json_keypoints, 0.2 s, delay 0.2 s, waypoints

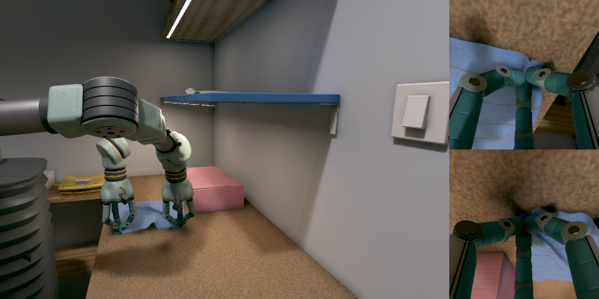R 577 -99 24, 12 23 -97, -68 72 9, 0, tips 0 -8 143, 7 3 143, -7 4 143. L 407 -47 12, 1 0 -100, -77 -64 -1, 0, tips 0 10 143, 5 -4 142, -6 -4 143. Base. Camera 354 -887 385, 42 89 -17, 90 -43 1
{"right": {"points": [562.7, -126.3, 139.7, 583.9, -106.4, 22.9, 570.1, -91.8, 24.6], "thumb": [0.0, -8.4, 142.7], "index": [7.0, 2.8, 142.8], "middle": [-7.4, 3.8, 142.7]}, "left": {"points": [405.3, -46.9, 132.1, 399.1, -53.1, 12.0, 414.5, -40.4, 12.2], "thumb": [0.0, 9.7, 143.1], "index": [4.8, -4.3, 142.0], "middle": [-6.4, -4.1, 142.7]}, "base": [0.0, 0.0, 0.000]}

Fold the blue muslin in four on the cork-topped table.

{"right": {"points": [562.9, -126.0, 139.8, 587.1, -109.5, 22.5, 567.2, -88.3, 25.0], "thumb": [0.0, 6.1, 133.7], "index": [-14.3, -7.6, 126.8], "middle": [13.5, -7.9, 126.8]}, "left": {"points": [397.6, -53.7, 140.1, 388.5, -66.2, 20.3, 410.2, -48.2, 20.1], "thumb": [0.0, -6.0, 134.0], "index": [-13.1, 7.9, 127.9], "middle": [13.5, 7.2, 127.6]}, "base": [0.6, 0.2, 0.000]}
